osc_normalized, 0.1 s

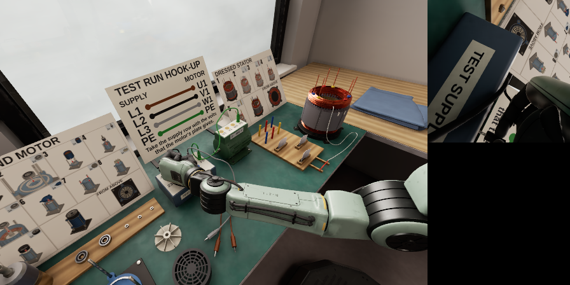R 732 225 893, 74 -62 -24, 64 77 -2, 0, tips 22 42 129, 25 66 131, 8 54 76, -14 51 68. Camera 272 431 1362, 60 -47 -65, -66 -75 -7

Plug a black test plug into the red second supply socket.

[0.000, -0.003, -0.015, -0.003, 0.006, -0.020, 1.00, -0.001, 0.009, -0.003, 0.003, -0.008, -0.005, 0.000, 0.000, 0.000, 0.000, 0.000, 0.000]
